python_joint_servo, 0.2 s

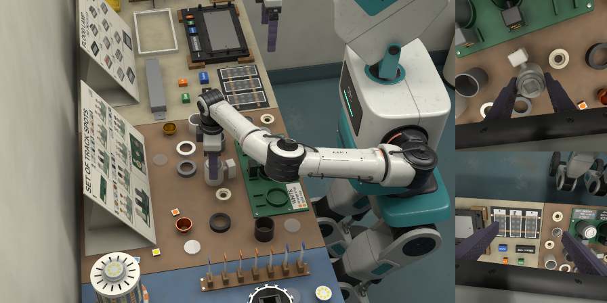R joints 147 77 -111 117 -63 115 -137, 310 -370 268, 0 0 -100, 0 100 0, 128. L joints 98 2 -104 68 -77 81 -121, 508 -23 60, 0 0 -100, 8 100 0, 54. Torso joints 279. Base. Camera 571 1162 1422, -6 -67 -74, -100 9 0
right.servo_j([2.565, 1.353, -1.939, 2.037, -1.092, 2.010, -2.388])
right.gripper.move(0.128)
left.servo_j([1.715, 0.039, -1.814, 1.183, -1.344, 1.408, -2.119])
left.gripper.move(0.054)
torso.move(0.279)
base.move(0.000, 0.000, 0.000)

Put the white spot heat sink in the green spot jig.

right.servo_j([2.564, 1.355, -1.940, 2.041, -1.093, 2.008, -2.387])
left.servo_j([1.778, 0.064, -1.795, 1.228, -1.302, 1.445, -1.981])
left.gripper.move(0.045)
torso.move(0.280)
